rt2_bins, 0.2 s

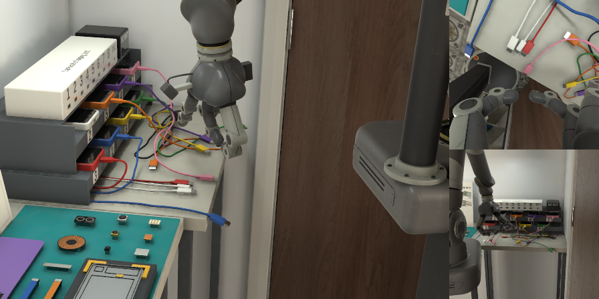R 218 395 918, 8 -13 -99, 97 25 5, 18, tips 0 -22 158, 30 122 159, 0 19 160, -30 122 159. Base. Camera -944 607 1415, 90 -17 -39, -17 -99 4

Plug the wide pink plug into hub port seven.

0 128 128 118 121 126 83 225 128 128 128 128 128 128 128 128 128 128 129 127 128 128 128
